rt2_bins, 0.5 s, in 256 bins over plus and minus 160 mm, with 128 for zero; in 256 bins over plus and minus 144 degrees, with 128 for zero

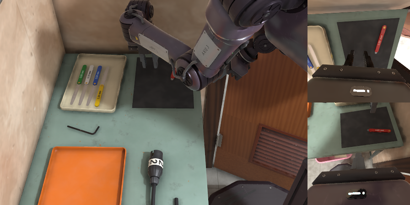R 345 58 64, 34 53 -78, 84 -54 0, 0. L 521 199 49, -7 -9 -99, -62 -78 12, 28. Base. Camera -348 613 895, 61 -30 -73, -46 -89 -3

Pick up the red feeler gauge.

0 128 127 128 128 128 128 254 123 58 126 128 128 126 189 128 128 128
